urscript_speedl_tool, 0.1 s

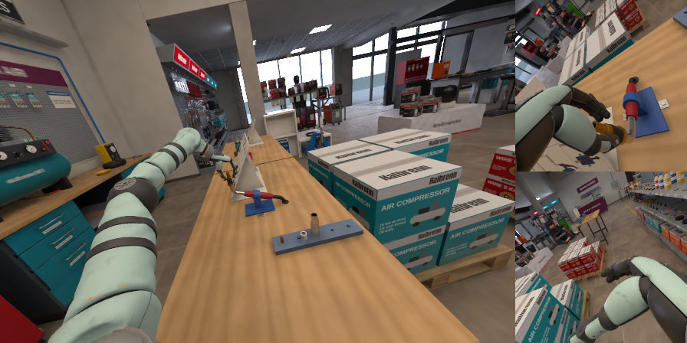R 348 99 -98, 13 37 92, 97 14 -19, 81, tips 13 -10 103, 18 89 104, 3 90 105. L -170 256 640, 0 100 0, -85 0 -52, 27, tips 13 -22 105, 20 -58 106, 7 -64 106. Base. Head 47 12. Camera 439, -7 37 93, 98 19 0

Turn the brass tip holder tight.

speedl(in_tool([0.002, -0.006, 0.001, 0.00, 0.00, 0.00]), a=5) # right
rq_move(0) # right
set_thumb([0.000, 0.000, 0.000]) # right
set_index([0.000, 0.000, 0.000]) # right
set_middle([0.000, 0.000, 0.000]) # right
speedl(in_tool([-0.008, 0.001, -0.019, -0.03, 0.04, -0.96]), a=5) # left
rq_move(178) # left
set_thumb([0.000, 0.000, 0.000]) # left
set_index([0.000, 0.000, 0.000]) # left
set_middle([0.000, 0.000, 0.000]) # left
set_base([0.001, 0.000, 0.01])
set_head([0.00, 0.00])
